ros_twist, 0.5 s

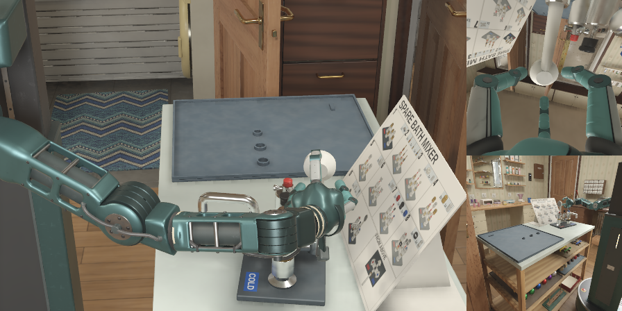R 89 638 226, -99 17 -1, -16 -92 37, 67, tips 0 -41 152, 36 21 152, -37 21 152. Base. Camera 1314 412 956, -87 5 -48, 6 100 -1

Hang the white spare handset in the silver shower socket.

twist: {linear: {x: -0.004, y: -0.024, z: 0.062}, angular: {x: -0.12, y: -0.19, z: -0.35}}
gripper: {position: 0.072}
thumb: {thumb_x: 0.000, thumb_y: 0.000, thumb_z: 0.000}
index: {index_x: 0.000, index_y: 0.000, index_z: 0.000}
middle: {middle_x: 0.000, middle_y: 0.000, middle_z: 0.000}
cmd_vel: {linear: {x: 0.000, y: 0.000}, angular: {z: 0.000}}
